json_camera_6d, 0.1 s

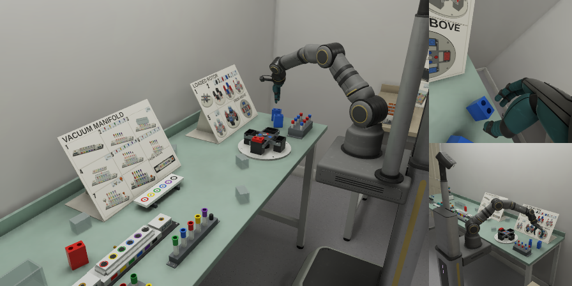R 316 -219 1828, 4 94 35, 25 -35 90, 38, tips 13 14 105, 20 65 106, 5 64 105. Base. Camera 1523, -1 -90 -43
{"arm": {"position": [0.316, -0.219, 1.828], "rotation": [-0.968, -0.050, 0.246, 0.248, -0.347, 0.905], "gripper": 0.038, "thumb": [0.013, 0.014, 0.105], "index": [0.020, 0.065, 0.106], "middle": [0.005, 0.064, 0.105]}, "base": [0.000, 0.000, 0.000]}

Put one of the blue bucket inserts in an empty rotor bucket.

{"arm": {"position": [0.324, -0.234, 1.845], "rotation": [-0.931, -0.143, 0.337, 0.365, -0.405, 0.838], "gripper": 0.038, "thumb": [0.013, 0.013, 0.105], "index": [0.020, 0.065, 0.106], "middle": [0.005, 0.064, 0.105]}, "base": [0.000, 0.000, 0.000]}
